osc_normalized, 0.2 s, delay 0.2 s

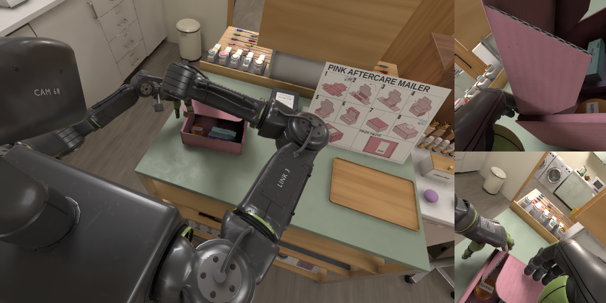R 480 35 1069, 9 2 -100, 99 15 9, 42, tips 15 18 124, 21 75 126, 4 76 126, -12 76 122, -27 78 109. L 595 121 897, 19 -18 -97, -68 68 -26, 96, tips 15 12 123, 21 -104 125, 4 -106 125, -12 -107 121, -28 -104 102. Base. Camera 23 -218 1580, 53 15 -83, 35 -94 5

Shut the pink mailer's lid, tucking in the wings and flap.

[0.052, 0.004, -0.047, -0.003, 0.009, -0.001, 0.13, 0.000, 0.000, 0.000, 0.000, 0.000, 0.000, 0.000, 0.000, 0.000, 0.000, 0.000, 0.000, 0.000, 0.000, 0.000, 0.000, 0.000, 0.000, 0.000, 0.000, 0.000, -0.99, 0.000, 0.000, 0.000, 0.000, 0.000, 0.000, 0.000, 0.000, 0.000, 0.000, 0.000, 0.000, 0.000, 0.000, 0.000, 0.000, 0.000, 0.000]
